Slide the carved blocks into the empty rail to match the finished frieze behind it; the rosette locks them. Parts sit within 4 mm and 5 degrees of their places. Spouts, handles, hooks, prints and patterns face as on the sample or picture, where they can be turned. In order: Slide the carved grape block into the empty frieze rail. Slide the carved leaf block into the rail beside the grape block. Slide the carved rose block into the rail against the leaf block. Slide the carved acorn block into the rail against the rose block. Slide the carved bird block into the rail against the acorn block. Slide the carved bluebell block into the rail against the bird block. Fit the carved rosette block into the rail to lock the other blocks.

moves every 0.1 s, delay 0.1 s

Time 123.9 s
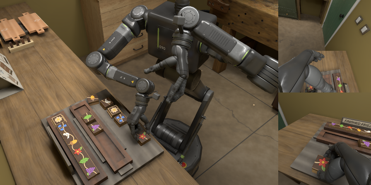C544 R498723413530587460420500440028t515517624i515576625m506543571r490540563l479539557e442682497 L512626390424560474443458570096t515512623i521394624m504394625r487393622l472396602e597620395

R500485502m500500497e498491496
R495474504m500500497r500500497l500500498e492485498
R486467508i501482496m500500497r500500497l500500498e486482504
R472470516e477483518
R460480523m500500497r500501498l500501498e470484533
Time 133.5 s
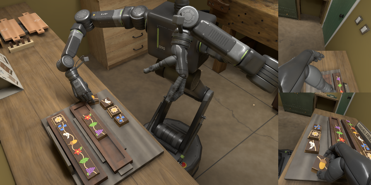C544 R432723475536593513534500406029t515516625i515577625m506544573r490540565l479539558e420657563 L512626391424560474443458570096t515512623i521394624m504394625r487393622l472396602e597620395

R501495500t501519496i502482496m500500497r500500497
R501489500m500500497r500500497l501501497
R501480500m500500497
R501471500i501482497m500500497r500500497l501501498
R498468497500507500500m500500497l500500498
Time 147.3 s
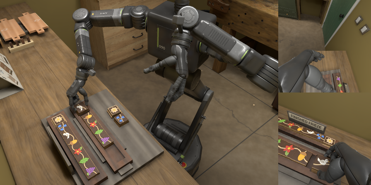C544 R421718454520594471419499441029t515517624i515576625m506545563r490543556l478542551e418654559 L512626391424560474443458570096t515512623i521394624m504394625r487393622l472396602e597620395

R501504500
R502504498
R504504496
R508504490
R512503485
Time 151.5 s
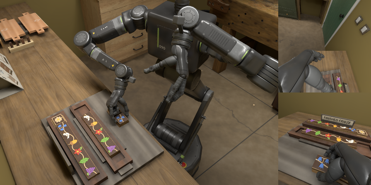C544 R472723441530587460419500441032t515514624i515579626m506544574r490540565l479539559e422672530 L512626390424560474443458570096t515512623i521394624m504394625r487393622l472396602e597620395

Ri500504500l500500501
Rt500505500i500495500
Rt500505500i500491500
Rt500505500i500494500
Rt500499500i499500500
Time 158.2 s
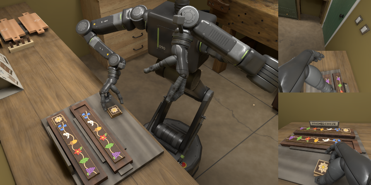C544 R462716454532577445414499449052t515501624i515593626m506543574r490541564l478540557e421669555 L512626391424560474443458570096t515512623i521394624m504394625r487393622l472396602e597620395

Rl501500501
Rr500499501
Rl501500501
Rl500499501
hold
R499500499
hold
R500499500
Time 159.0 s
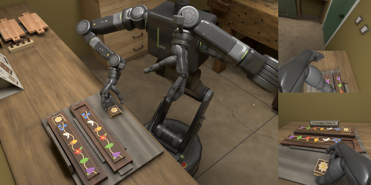C544 R462717454533577445414500449052t515501624i515593626m506543574r490540566l478539559e421668555 L512626391424560474443458570096t515512623i521394624m504394625r487393622l472396602e597620395

hold
hold
R501506500t500505500i500495500
R501513500500499499500i500490500
R501515501t500505500
R500513501t500505500i500496500
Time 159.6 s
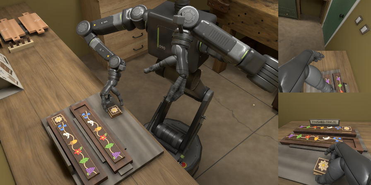C544 R462720454534577445415500448043t515505624i515584626m506543574r490540566l478539559e422670556 L512626391424560474443458570096t515512623i521394624m504394625r487393622l472396602e597620395

R500508501t500505500i500498500
R501505500i500499500
Rt500503500i500495500
Rt500501500i500500499
Ri500501500
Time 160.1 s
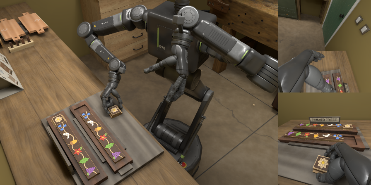C544 R463723454534577445415500448037t515510624i515581626m506543574r490540566l478539559e422671556 L512626391424560474443458570096t515512623i521394624m504394625r487393622l472396602e597620395

hold
hold
Rt500505500i500493500
Rt500510500i500489500
Rt500505500i500496500
Rt501508499i501493499m500500498r500501498l501501498
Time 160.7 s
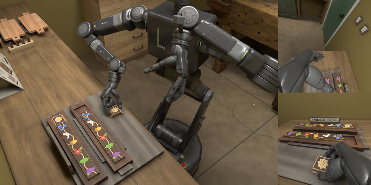C544 R462723454534577445415500448030t515515625i515577626m506543574r490540566l478539559e422671556 L512626391424560474443458570096t515512623i521394624m504394625r487393622l472396602e597620395

Rt501514498i501487498m500500497r500500497
Rt501515497i501485497m500500497l501501497
R500494500t501518497i502482497m500500497r500500497
R500485500t501518497m500500497r500500497l500500498
R495474500m500500497r500500497l500500498
R486466501500499500500m500500497r500500497l500500498e494475509
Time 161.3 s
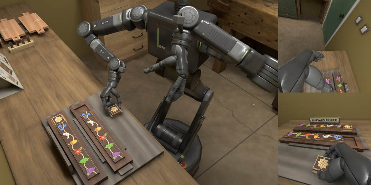C544 R462721454534577445415500448028t515517624i515576625m506543569r490540562l479540556e422671556 L512626391424560474443458570096t515512623i521394624m504394625r487393622l472396602e597620395

R471468501500498500500
R456478500500497500500m500500497r500501497l500501498
R444490500500497500500
R440497501500496500500
R441501501i501482496m500501498r499501498l500501498
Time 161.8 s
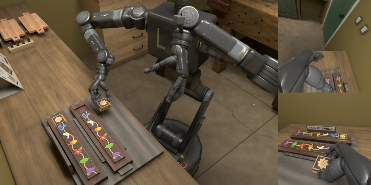C544 R447710454535577447416500445028t515517624i516576626m506543565r490541558l479541553e420658565 L512626391424560474443458570096t515512623i521394624m504394625r487393622l472396602e597620395

R445503501500497500500
R455505500
R468507500500498500500m500501499r500502499e499494499
R482506500e499497498
R493503500e499498498
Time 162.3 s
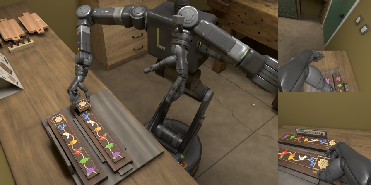C544 R422712454539577448419501441029t515517624i514576625m506545563r490542556l478542551e421653569 L512626391424560474443458570096t515512623i521394624m504394625r487393622l472396602e597620395

R499501500500500501500e500500500
Re500500501
hold
hold
hold
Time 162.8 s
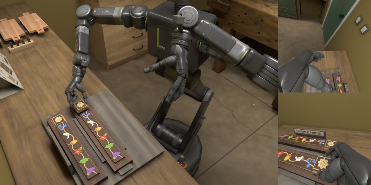C544 R421713454538577448419500441029t515517624i514576625m506545562r490543555l478542551e421653569 L512626391424560474443458570096t515512623i521394624m504394625r487393622l472396602e597620395

hold
R502498500
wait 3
R500503500
R500507499500499500500
R500509499
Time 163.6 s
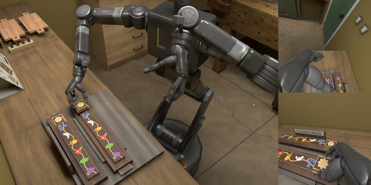C544 R421713454538577448419500441029t515517624i514576625m506545562r490543555l478542551e421653569 L512626391424560474443458570096t515512623i521394624m504394625r487393622l472396602e597620395

R501509500
R500507501
R501505500
R501503500
R501502500
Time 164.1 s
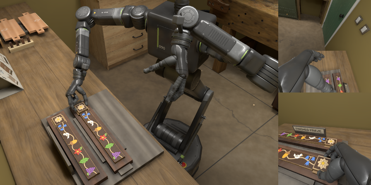C544 R421717454538577449420500440029t515517624i514576625m506545562r490543555l478542551e421655568 L512626391424560474443458570096t515512623i521394624m504394625r487393622l472396602e597620395

hold
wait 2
Rt500509499i501491499
R501499500t500501500i500500501
R501493500t500499500i500501500
R502486501t500498500i500501500
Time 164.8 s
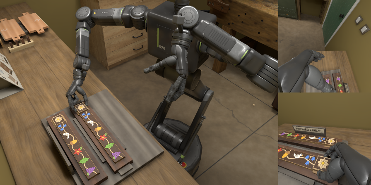C544 R421718454538577449420500440030t515516624i515577625m506545562r490543555l478542551e421655568 L512626391424560474443458570096t515512623i521394624m504394625r487393622l472396602e597620395

R507480505502500502500t500498500i500501499
R514480510505500504500t500496500i500504500m500499502r500499502l500499501
R521486514507500505500t500491500i500510500m500499507r500498504l500498504
R523494516507500505500t500487500i500514500m500498507r500497505l501497504
R517502513505501504500m500499507r500499506l501499505
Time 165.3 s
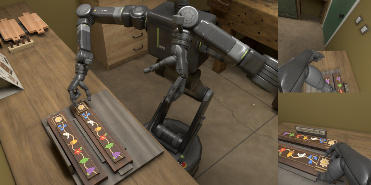C544 R426711458534582454420500440040t515509625i514584625m506544567r490541558l478540553e422652572 L512626391424560474443458570096t515512623i521394624m504394625r487393622l472396602e597620395

R511507508503500503500i501506500m500500505
R505509503m500501504r500500502l500500503
R503508501501500500500r500500502
R501507500r500500502l500500502
R500506500m500500501r500500502e499500497
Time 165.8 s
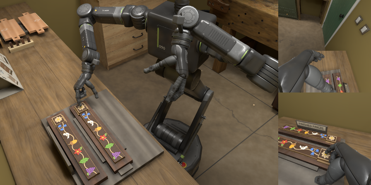C544 R430714461531585457419500441053t515501624i515593625m506544573r490541563l478539558e422653572 L512626391424560474443458570096t515512623i521394624m504394625r487393622l472396602e597620395

R500506500r500500502e499499497
R501507500
R501508500i499499500
R501509500
R500510500i498498500
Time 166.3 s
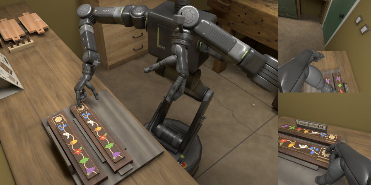C544 R430716461531584456419499441054t515501624i516595625m506544574r490541566l478539559e422653571 L512626391424560474443458570096t515512623i521394624m504394625r487393622l472396602e597620395

R501511500i498497500
R501511500i498497500
Ri497496500
hold
Ri497495501
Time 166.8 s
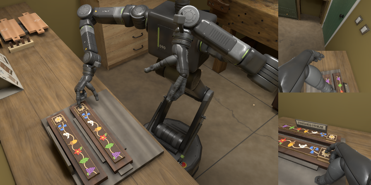C544 R430717461530584455419497441054t515501624i517595625m506544574r490541566l478539559e422654571 L512626391424560474443458570096t515512623i521394624m504394625r487393622l472396602e597620395

Ri496495501
hold
hold
R501501501t500494500i496501501
R501490503t500491500i496506500
R499475509i496507499
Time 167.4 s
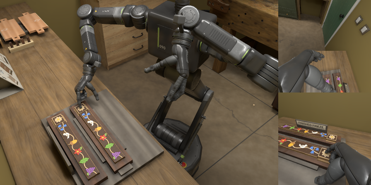C544 R430717461530584456419498441057t515497625i514596626m506544574r490541566l478539559e422654571 L512626391424560474443458570096t515512623i521394624m504394625r487393622l472396602e597620395

R498462515i500505498
R499460525i502503500
R500465530i503502500
R499474528
R499482521
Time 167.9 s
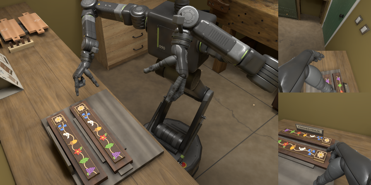C544 R429701471531585457419500441067t515492624i514603625m506544574r490541566l478539559e426647582 L512626391424560474443458570096t515512623i521394624m504394625r487393622l472396602e597620395

R499492512
hold
hold
hold
R501499499
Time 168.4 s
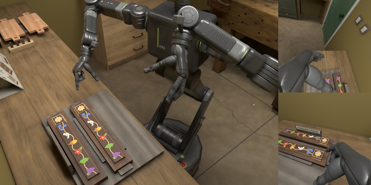C544 R429698476532585457419500441066t515492624i515602625m506544574r490541566l478539559e430645589 L512626391424560474443458570096t515512623i521394624m504394625r487393622l472396602e597620395

Rt500505500i500495500
R501498500
R501499497t500505500i500495500
R503502492t500504500i500495500
R505510485i500496501
R507521479t500508501i500490501m500500498r500500499l501500499
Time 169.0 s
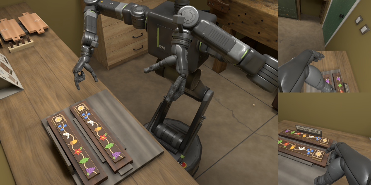C544 R429698475532585457419500441057t515498624i515596625m506544574r490541566l478539559e430645588 L512626391424560474443458570096t515512623i521394624m504394625r487393622l472396602e597620395

R507528477t500501500i500498500m500499500r500499500l501500500
R508530477t500507500i500493500m500500499r500500499l500500499
R506527482t500498499i500504499m500500501r500500501l500500501e489510475
R505522488
R503515494
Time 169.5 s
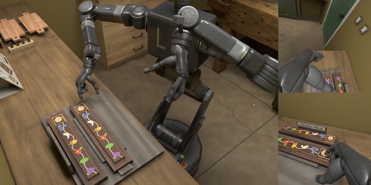C544 R432711465532585457419501441046t515504625i515588626m506544574r490540565l479539559e423651575 L512626391424560474443458570096t515512623i521394624m504394625r487393622l472396602e597620395

R502510498i500502500
R500505500
R500504501
R500504500
R501504500
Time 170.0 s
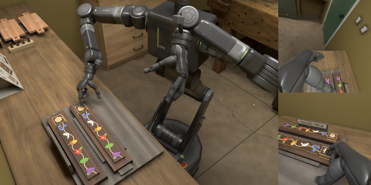C544 R433716463532585457419500441052t515501624i515593625m506544574r490540566l479539560e422652572 L512626391424560474443458570096t515512623i521394624m504394625r487393622l472396602e597620395

R501505500
R501507500
R501508500
R501509500
R501509499
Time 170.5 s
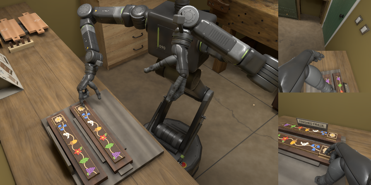C544 R433717463531584456419499441052t515501624i516592625m506544574r490540566l479539560e422653572 L512626391424560474443458570096t515512623i521394624m504394625r487393622l472396602e597620395

R501509499
Ri498501500
hold
Ri498502500
Ri498502500
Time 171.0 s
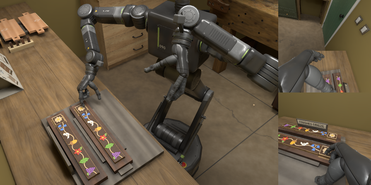C544 R433717463529584455419497441052t515501624i516592625m506544574r490540566l479539560e422654572 L512626391424560474443458570096t515512623i521394624m504394625r487393622l472396602e597620395

hold
R500507499t500498500i498504500
R500500500t500493500i497510499
R500490501t500491500i497514497
R498475506i498513496
R496461513i501503499
R494459522i502498501
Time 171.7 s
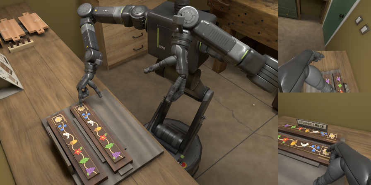C544 R432712464531585457419500441068t515492624i513606623m506544574r490540566l479539560e423650576 L511626390424560474442458570096t515512623i521394624m504394625r487393622l472396602e597620395

R494464527i502496502
R494475525
R495483519
R497491509
R499496503
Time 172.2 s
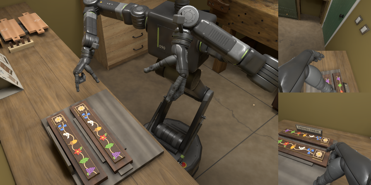C544 R430699475531585457419500441067t515491624i515602625m506544574r490540566l479539560e430645588 L512626391424560474443458570096t515512623i521394624m504394625r487393622l472396602e597620395

hold
hold
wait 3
R500500499
hold
hold
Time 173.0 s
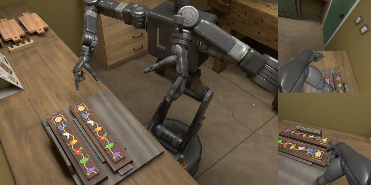C544 R429698476532585457419500441066t515491624i515602625m506544574r490540566l479539560e430645589 L512626391424560474443458570096t515512623i521394624m504394625r487393622l472396602e597620395

hold
hold
hold
hold
hold
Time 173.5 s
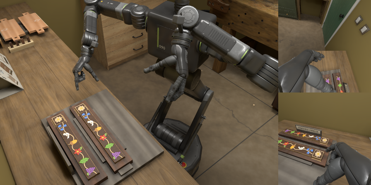C544 R429698476532585457419500441066t515491624i515602625m506544574r490540566l479539560e430645589 L512626391424560474443458570096t515512623i521394624m504394625r487393622l472396602e597620395

hold
hold
hold
hold
hold
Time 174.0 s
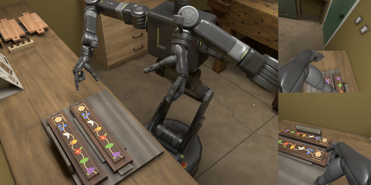C544 R429698476532585457419500441066t515491624i515602625m506544574r490540566l479539560e430645589 L512626391424560474443458570096t515512623i521394624m504394625r487393622l472396602e597620395

done
